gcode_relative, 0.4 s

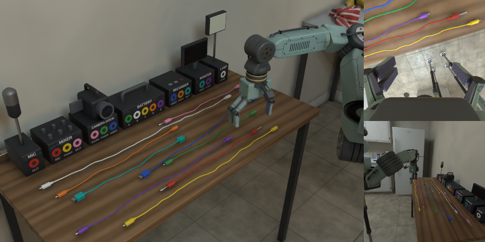R 556 36 166, 1 0 -100, -45 -89 0, 120. Base. Camera 49 1067 905, 51 -66 -55, -79 -61 0

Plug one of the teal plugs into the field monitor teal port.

G91 G1 X0.0 Y0.0 Z0.0 A0.0 B0.0 C0.0 S120.0
M100 (base) 89.4 57.2 -3.9
